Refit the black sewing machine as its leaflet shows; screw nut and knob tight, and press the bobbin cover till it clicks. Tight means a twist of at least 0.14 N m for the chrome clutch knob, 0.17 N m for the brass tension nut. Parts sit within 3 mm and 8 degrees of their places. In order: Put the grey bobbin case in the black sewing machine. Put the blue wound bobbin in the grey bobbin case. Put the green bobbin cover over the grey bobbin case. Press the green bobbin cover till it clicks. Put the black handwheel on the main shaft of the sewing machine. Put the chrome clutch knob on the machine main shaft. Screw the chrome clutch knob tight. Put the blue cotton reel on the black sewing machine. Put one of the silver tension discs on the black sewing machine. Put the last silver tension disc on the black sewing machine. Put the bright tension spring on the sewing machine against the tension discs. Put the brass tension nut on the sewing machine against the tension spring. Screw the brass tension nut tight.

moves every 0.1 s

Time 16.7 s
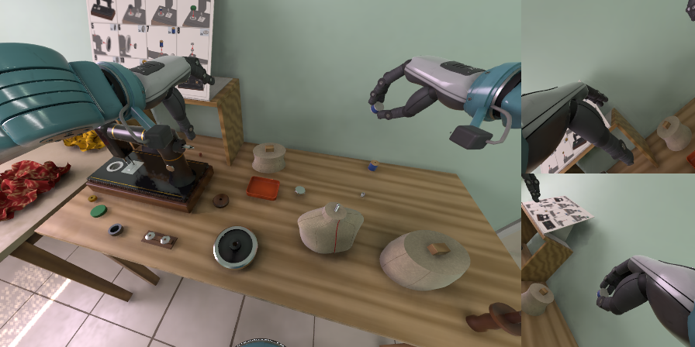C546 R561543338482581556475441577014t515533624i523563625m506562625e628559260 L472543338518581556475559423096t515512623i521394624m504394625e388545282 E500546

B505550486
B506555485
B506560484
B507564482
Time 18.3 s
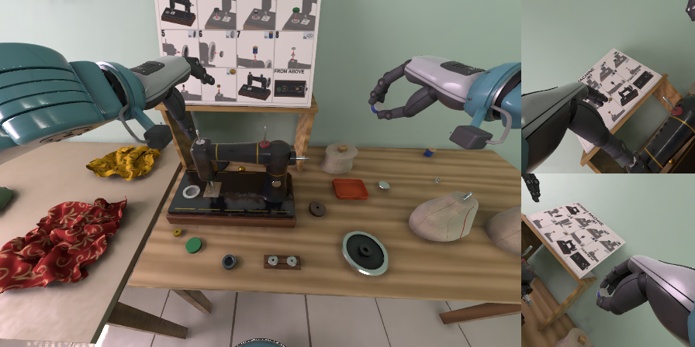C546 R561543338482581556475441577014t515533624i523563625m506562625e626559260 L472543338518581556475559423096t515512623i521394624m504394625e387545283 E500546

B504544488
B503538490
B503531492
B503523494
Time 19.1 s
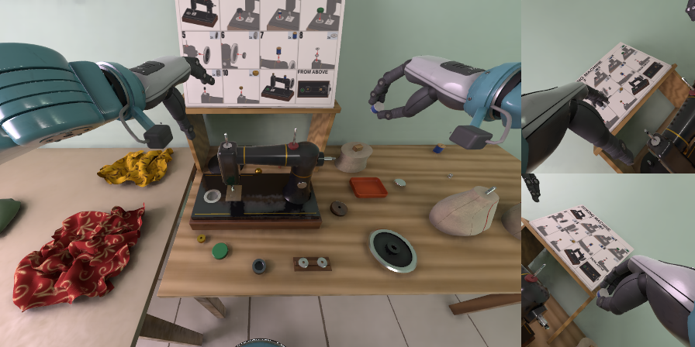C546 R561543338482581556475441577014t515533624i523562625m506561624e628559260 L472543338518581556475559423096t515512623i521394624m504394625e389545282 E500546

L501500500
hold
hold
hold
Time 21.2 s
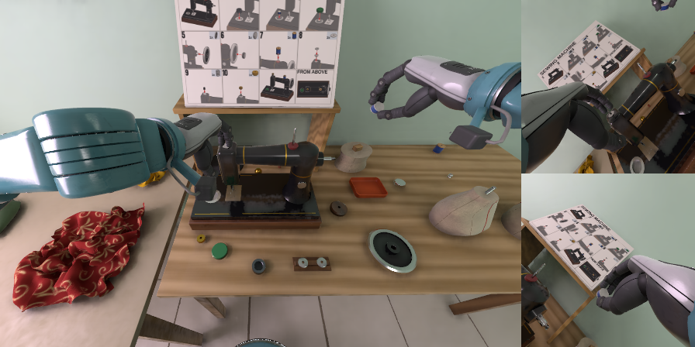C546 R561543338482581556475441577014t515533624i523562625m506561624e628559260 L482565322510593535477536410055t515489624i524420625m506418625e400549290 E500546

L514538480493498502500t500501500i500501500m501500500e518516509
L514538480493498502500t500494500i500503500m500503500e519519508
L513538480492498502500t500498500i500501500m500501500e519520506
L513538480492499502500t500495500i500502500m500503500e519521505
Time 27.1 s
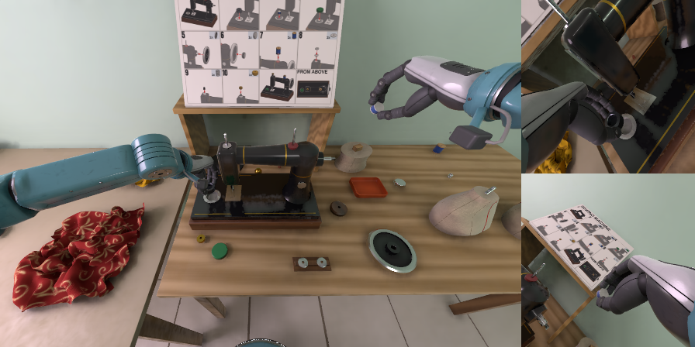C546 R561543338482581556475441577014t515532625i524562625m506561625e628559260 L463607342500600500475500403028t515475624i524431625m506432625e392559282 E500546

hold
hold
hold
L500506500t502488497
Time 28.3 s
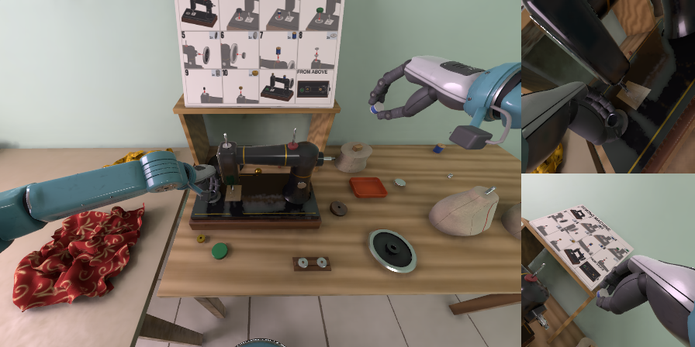C546 R561543338482581556475441577014t515532625i524562625m506561625e628559260 L463616342501600501475501403028t515475624i524431625m506432625e393563281 E500546

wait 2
L500500500t501491498i499506499m500504499
Lt500497500i500502500m500501500
Lt500501500i500499500m500499500
Lt500501500i500499500m500499500
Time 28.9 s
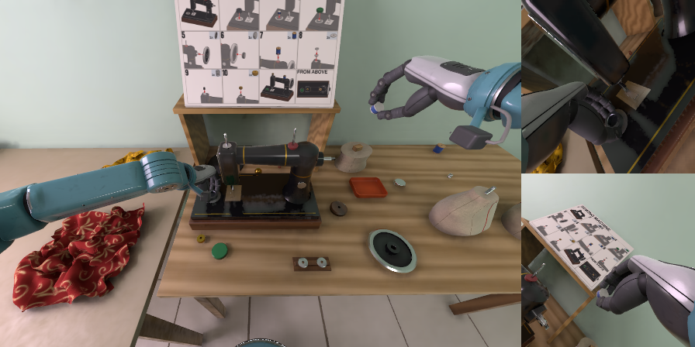C546 R561543338482581556475441577014t515532625i524562625m506561625e628559260 L463616342501600501475502403030t515476624i525430626m506431625e393563281 E500546

Lt500502500i500498500m500498500
Lt500502500i500498500m500498500
Lt500505500i500495500m500496500
Lt500506500m500496500
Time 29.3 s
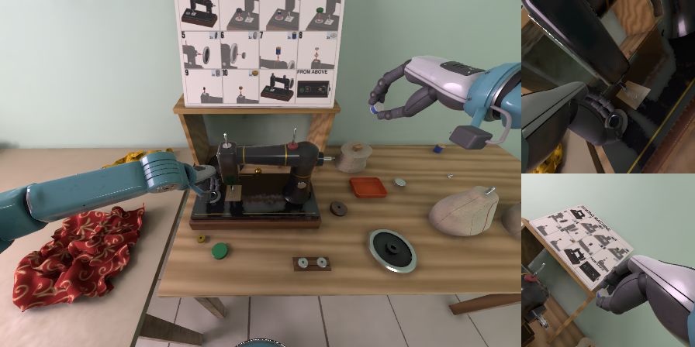C546 R561543338482581556475441577014t515532625i524562625m506561625e628559260 L463616342501600501475502403035t515478624i525427626m506428625e393563281 E500546

hold
Lt500502500i499499500
Li499500500
hold
hold
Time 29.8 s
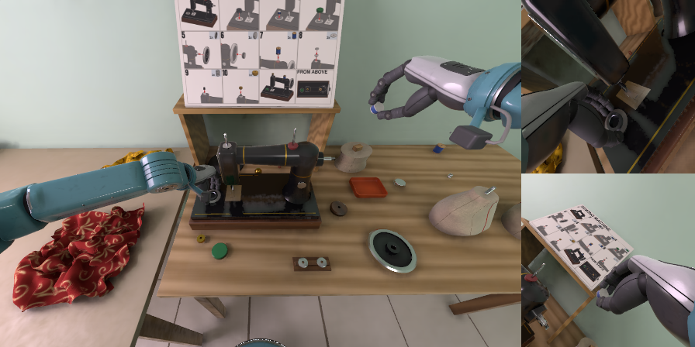C546 R561543338482581556475441577014t515532625i524562625m506561625e628559260 L463616342501600501475502403042t515482624i524424626m506425625e393563281 E500546

R484507497498501500500 L500487500
R468513493495503500500 L499474500501500500500
R456517490494504499500 L495466500503500499500
R452519489493504499500 L491463498506500498500e486483493
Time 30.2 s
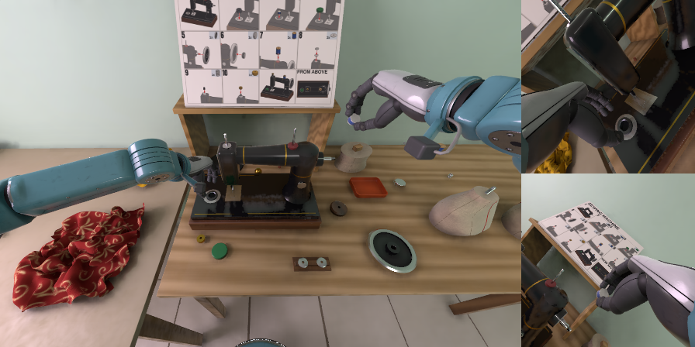C546 R547549335485585551478447582014t515532625i524562625m506561625e621562271 L462605342502600504475505403042t515482624i524424626m506425625e391560280 E500546

R450520489493504499500 L488457496509501497500e481481487
R449521489493504499500 L485454495512501497500e479482482
R449521488493504499500 L483452495513501497500
R449521488492505499500 L482452495513501496500
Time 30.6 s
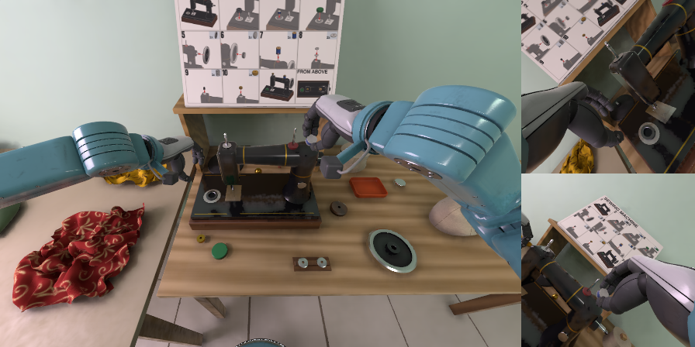C546 R529557331488589544482454587014t515532625i524562625m506561625e601566288 L457588340506598519474520405042t515482624i524424626m506425625e383552274 E500546

R450520489492505499500 L483452496512501496500
R449520489493504499500 L483452495512501497500
R450521489493504499500e447500515 L483452495513501497500
R450521489493504499500e453487514 L483453495513501496500
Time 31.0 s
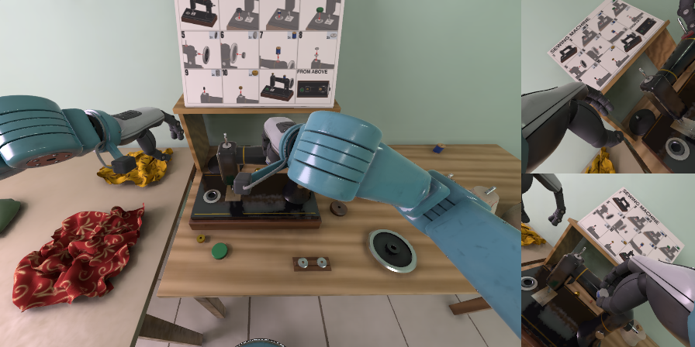C546 R508566326492593535488464593014t515532625i524562625m506561625e577567297 L450568339511592537475538411042t515482624i524424626m506425625e375546263 E500546

R450521489493504499500e458477513 L483453496513501496500
R450521489492504499500e457477510 L483454496512501497500
R450521489492504500500e455480505 L485459496511501497500
R450521490492504500500e455479502 L488467497509501498500
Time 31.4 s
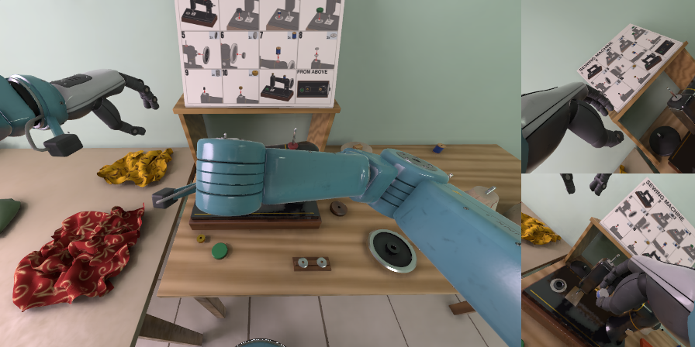C546 R484576320496597524494476597014t515532625i524562625m506561625e558558301 L442547338517583554476556421042t515482624i524424626m506425625e371541253 E500546

R451523495492504500500e457477499 L493481499505501499500
R453526502491505499500e459477496 L498494500
R461530516491505499500e467479495
R471531529491505500500e475486495 L500500500
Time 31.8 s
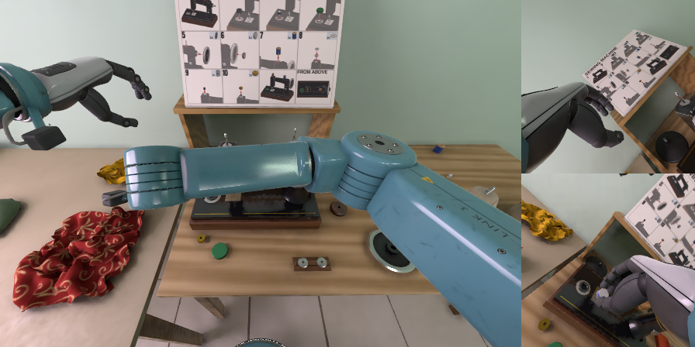C546 R466588323500599512501488599014t515532625i524562625m506561625e541549300 L441544338517581556475558423042t515482624i524424626m506425625e370540251 E500546

R484530540491505501500e484499495
R493527544492504501500
R499526539494503501500
R501524530496502500500
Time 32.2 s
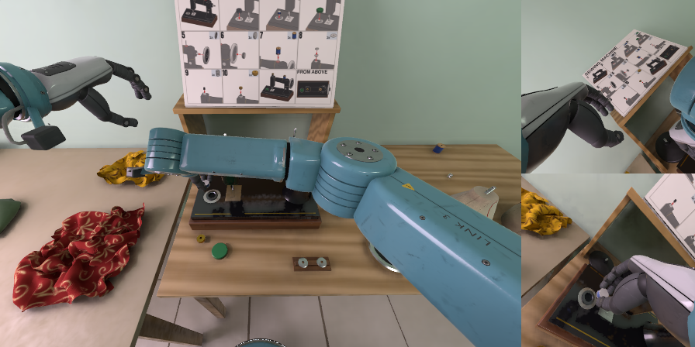C546 R463599339500600501508499600014t515532625i524562625m506561625e534550297 L441543338517581556475558423042t515482624i524424626m506425625e370540251 E500546

R501525517
R501525508
R500517502
hold
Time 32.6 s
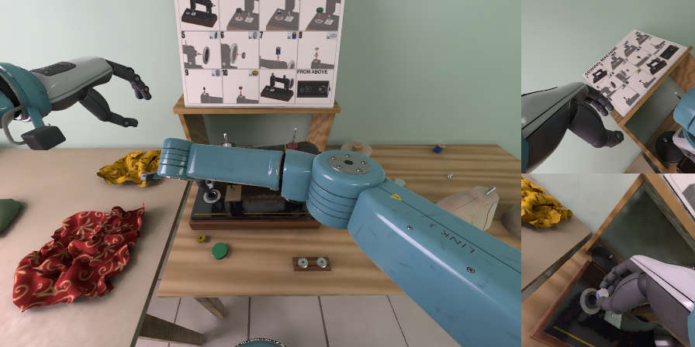C546 R463607342500600500508500600014t515532625i524562625m506561625e532555296 L441543338517581556475558423042t515482624i524424626m506425625e370540251 E500546

hold
hold
R501507500500500501500
R501514500499500502500
R502516500
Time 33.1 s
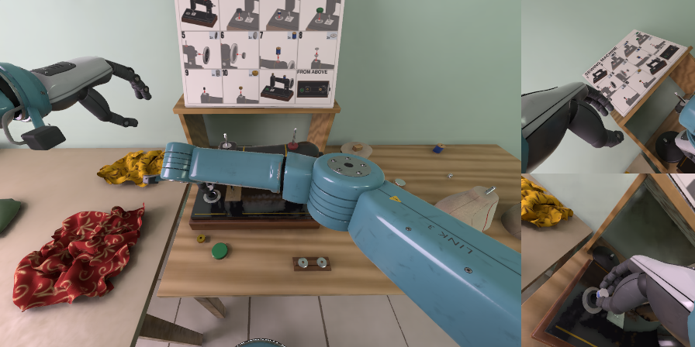C546 R463610342499600500508501600014t515532625i524562625m506561625e533557296 L441543338517581556475558423042t515482624i524424626m506425625e370540251 E500546

R502513500499500501500
R501509500
R500507500
R500505500
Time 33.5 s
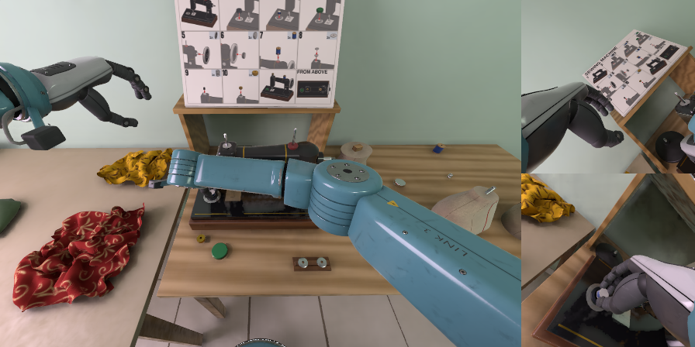C546 R464615342498600499508502600014t515532625i524562625m506561625e533559295 L441543338517581556475558423042t515482624i524424626m506425625e370540251 E500546

R500504500
hold
Rt501506498
hold
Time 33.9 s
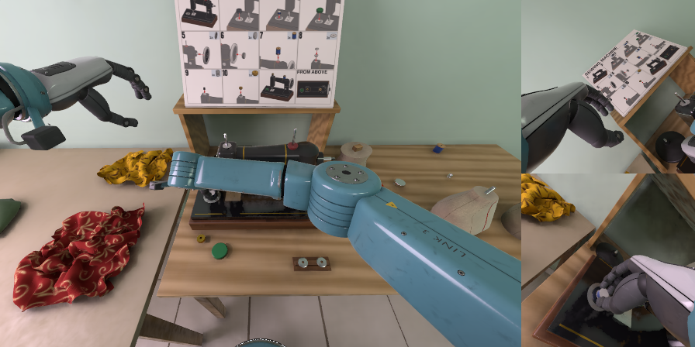C546 R464615342498600499508501600014t515532625i524561625m506561624e533559295 L441543338517581556475558423042t515482624i524424626m506425625e370540251 E500546

hold
Rt500503500i500499500m500499500
Rt500500501i500499500m500499500
Rt500499500i500501500m500501500
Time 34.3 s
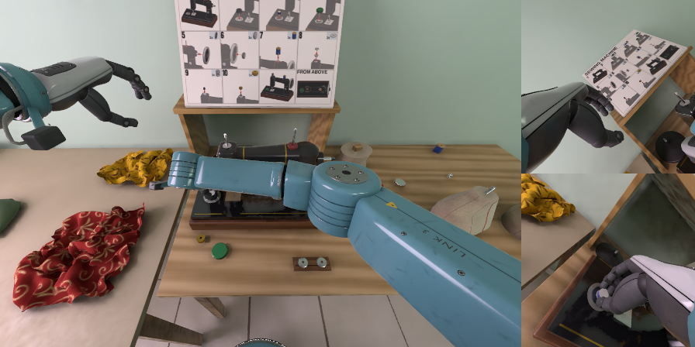C546 R464615342498600499508501600015t515531625i524561625m506561625e533559295 L441543338517581556475558423042t515482624i524424626m506425625e370540251 E500546

Rt500499500i500502500m500502500
Rt500498499i500503500m500503500
Rt500498499i500504500m500504500
Rt501497499i500506500m500505500
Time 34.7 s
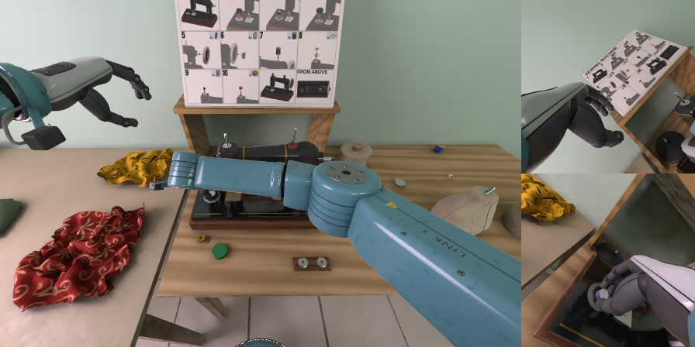C546 R464615342498600499508501600018t514529625i524562624m506562624e533559295 L441543338517581556475558423042t515482624i524424626m506425625e370540251 E500546

Ri500506500m500505500
Ri500506501m500504501
Rt500499501i500501501m500503501
R500501500i500498500
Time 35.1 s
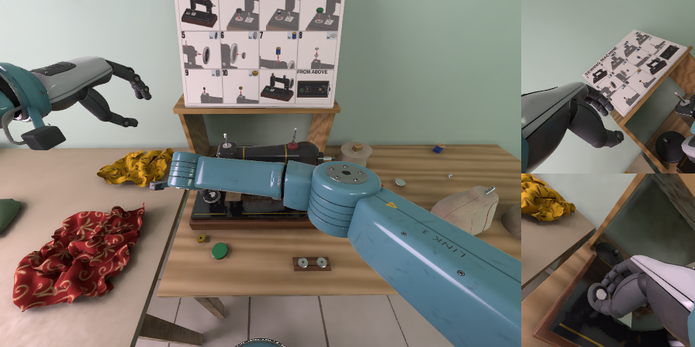C546 R464615342498600499508501600026t515526624i524569625m506566624e533559295 L441543338517581556475558423042t515482624i524424626m506425625e370540251 E500546

Ri500497500
Ri500498500
Rm500503502
Ri500499500
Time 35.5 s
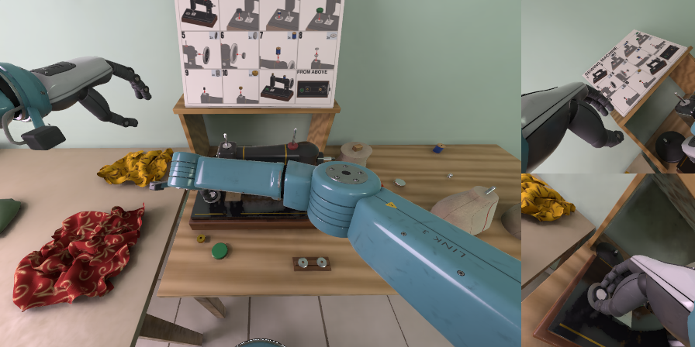C546 R464615342498600499508501600025t515526625i524566625m506566624e533560295 L441543338517581556475558423042t515482624i524424626m506425625e370540251 E500546

R500499500
R500488500e503491503
R500475497e505486505
R500471483502499500500i500501500m500499500e510486507
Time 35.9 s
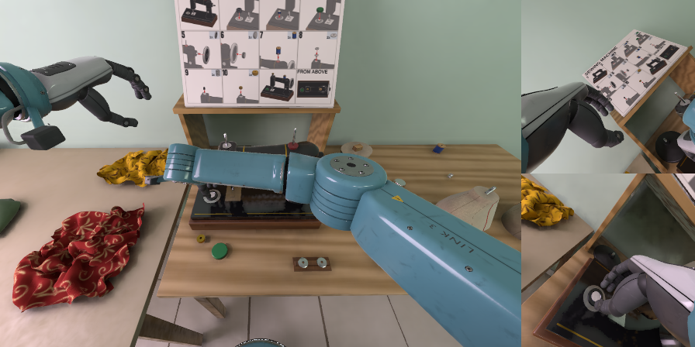C546 R464608340498600499508501600026t515526625i524565625m506569626e534556296 L441543338517581556475558423042t515482624i524424626m506425625e370540251 E500546

R501475468505497500500e514491507
R503479457506496500500e515494506
R507478453507495501500i500501500e515494506
R519475461508495501500e522491508
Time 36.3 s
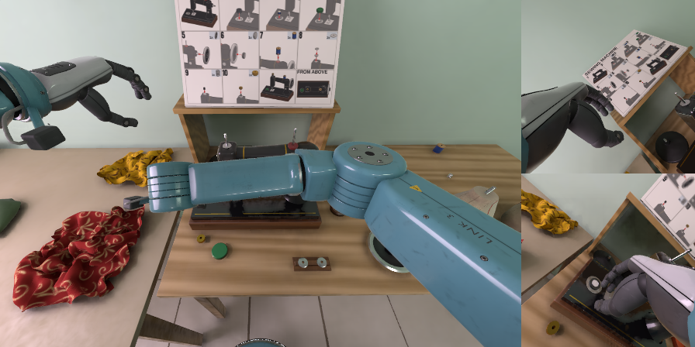C546 R466599323496599509501491600026t515526625i524567625m506568626e540553299 L441543338517581556475558423042t515482624i524424626m506425625e370540251 E500546

R533471474509495500500
R542470488509495500500
R546471499508495500500
R548472507507495500500e551483505
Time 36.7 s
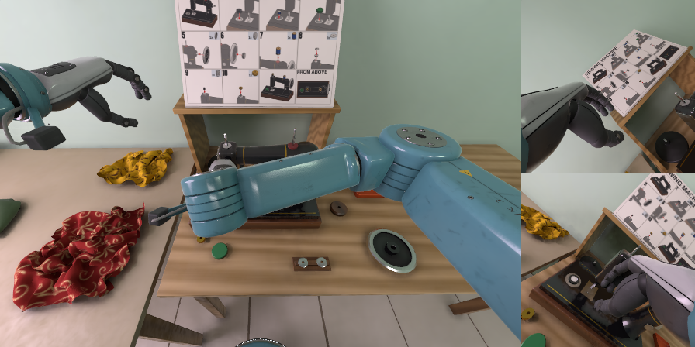C546 R483587320494597522494478597026t515526625i524567625m506568626e556548303 L441544338517581556475558423042t515482624i524424626m506425625e370540251 E500546

R548473510507495500500e554481501
R548473511507496500500e555483496
R548474511507496500500e556485491
R548474511507496500500e557486486
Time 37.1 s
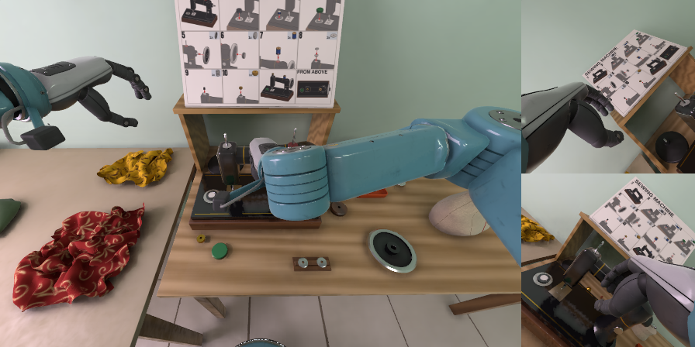C546 R503575325492594532488468594026t515526625i524567625m506568626e579541302 L441543338517581556475558423042t515482624i524424626m506425625e370540251 E500546

R547474511507496500500e558488480
R547473511507496500500e558489474
R547474511507496500500e558490468
R548474511507496501500
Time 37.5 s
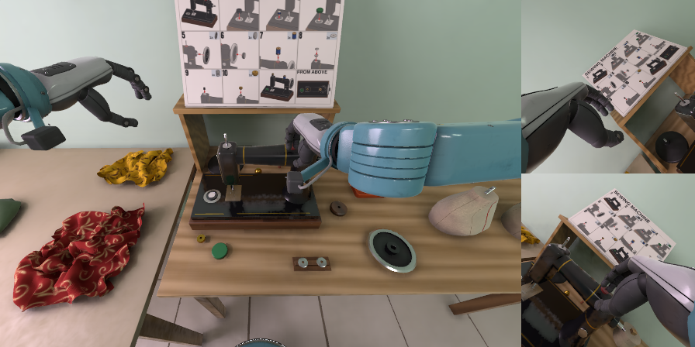C546 R523564330489591541483458589026t515526625i524567625m506568626e604536291 L441544338517581556475558423042t515482624i524424626m506425625e370540251 E500546

R548474511507496501500
R547474511508496500500
R547474511508496500500
R547474511507496501500
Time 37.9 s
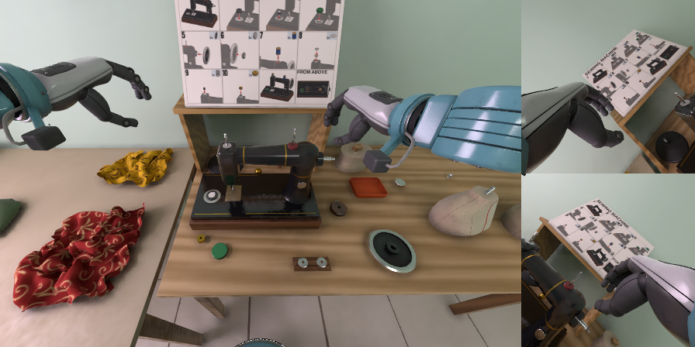C546 R540554334486586549478449584026t515526625i524567625m506568626e623536272 L441544338517581556475558423042t515482624i524424626m506425625e370540251 E500546

R547474511507496501500
R541477510507496501500
R533482508505497501500
R519490505503498500500
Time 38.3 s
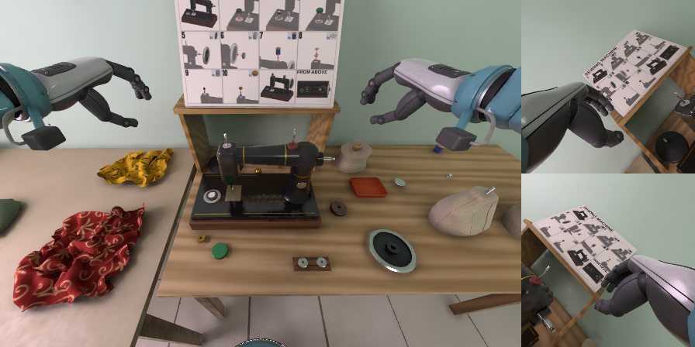C546 R557545338482581555475442577026t515526625i524567625m506568626e633537255 L441544338517581556475558423042t515482624i524424626m506425625e370540251 E500546

R507496502
hold
hold
B500496500
B500485501
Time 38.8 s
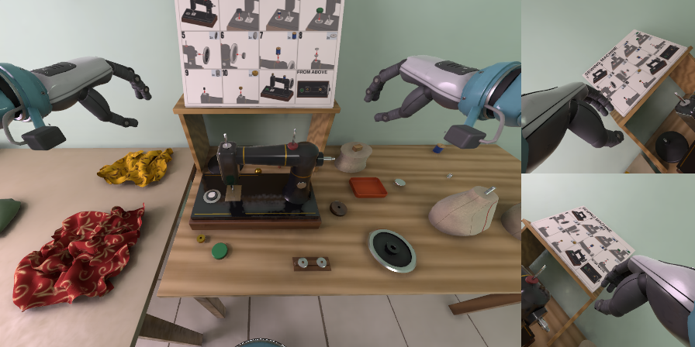C546 R559543339482581556474441576026t515526625i524567625m506568626e634537253 L441544338517581556475558423042t515482624i524424626m506425625e370540251 E500546

B499470501
B499457502
B499448502
B499443502
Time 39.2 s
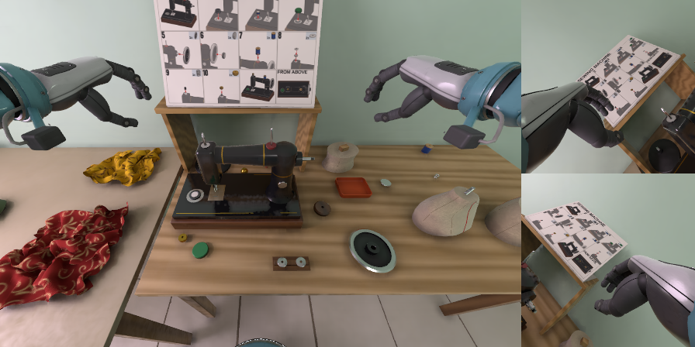C546 R559543339482581556474441576026t515526625i524567625m506568626e634537253 L441544338517581556475558423042t515482624i524424626m506425625e370540251 E500546

B499443502
B500449503
B500459502
B500472501
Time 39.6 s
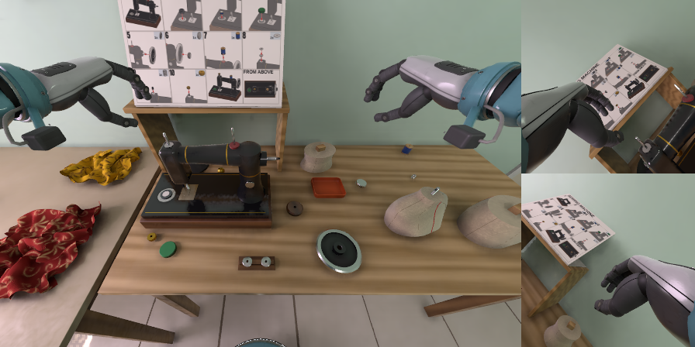C546 R559544339482581556474441576026t515526625i524567625m506568626e633537253 L441543338517581556475558423042t515482624i524424626m506425625e369540251 E500546

B500487500
hold
hold
hold
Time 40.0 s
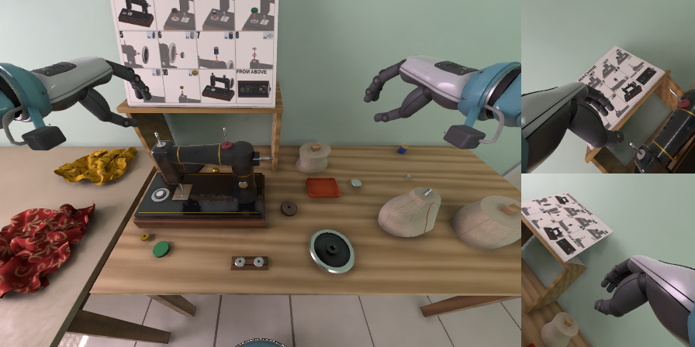C546 R559544339482581556474441576026t515526625i524567625m506568626e633537253 L441544338517581556475558423042t515482624i524424626m506425625e370540251 E500546

hold
hold
hold
L497514493497505503500t500501500i500498500m500498500
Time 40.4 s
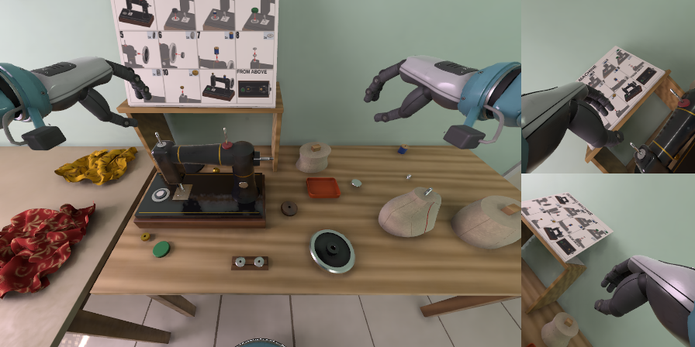C546 R559544339482581556474441576026t515526625i524567625m506568626e634537253 L441544338517581556475558423042t515482624i524424626m506425625e370540251 E500546

L495528486493510505500t500507500i500493500m500492500
L493537481491512507500
L493540480491513507500
L493542480490514508500
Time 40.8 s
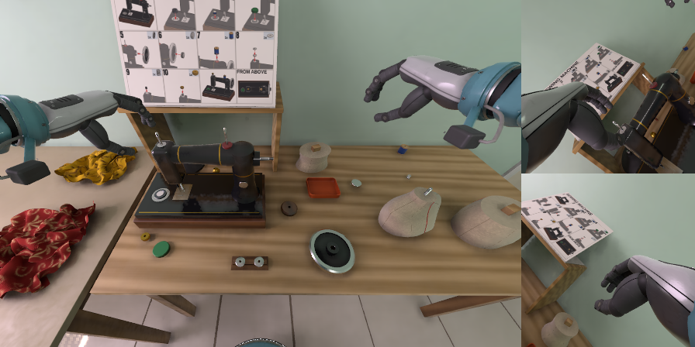C546 R559544339482581556474441576026t515526625i524567625m506568626e634537253 L439558330517588544458547422055t515488624i524418626m506418625e367540242 E500546

L493542480489514508500
L493541480490514507500
L493542480490514507500
L493542480490514508500
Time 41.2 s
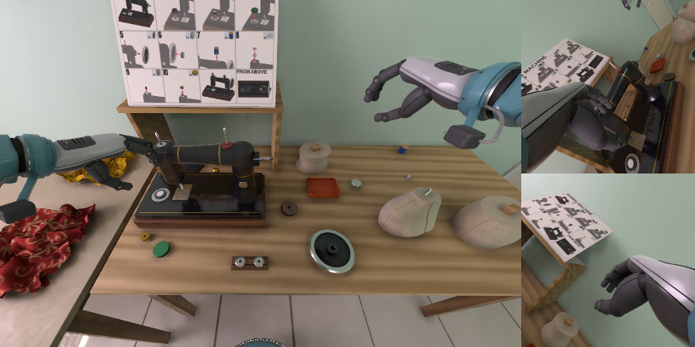C546 R559544339482581556474441576026t515526625i524567625m506568626e633537253 L436576321515595527439530427056t515489624i524418626m506417625e367540236 E500546

L493542480490515508500
L493542479490515508500
L494541480490514508500
L495540482490514508500
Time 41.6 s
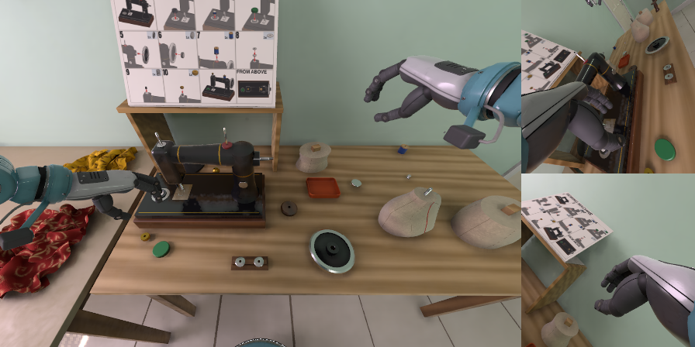C546 R559544339482581556474441576026t515526625i524567625m506568626e634537253 L433593312508599511422513439056t515489624i524418626m506417625e367542237 E500546

L495540484490513508500
L496540486493510506500
L497541490496505504500
L498539494
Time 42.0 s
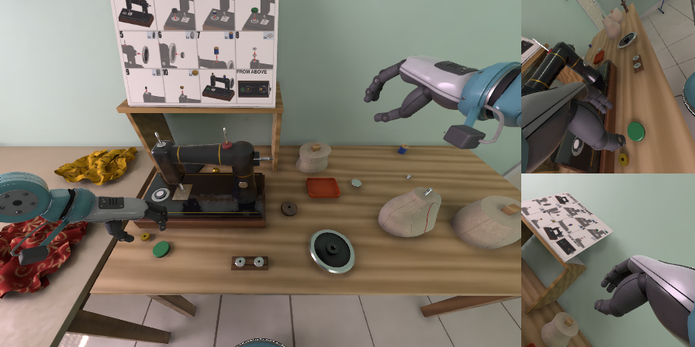C546 R559544339482581556474441576026t515526625i524567625m506568626e633537253 L431611306500600500413500450056t515489624i524418626m506417625e367546240 E500546

L499535498
L500522499500501500500
hold
hold
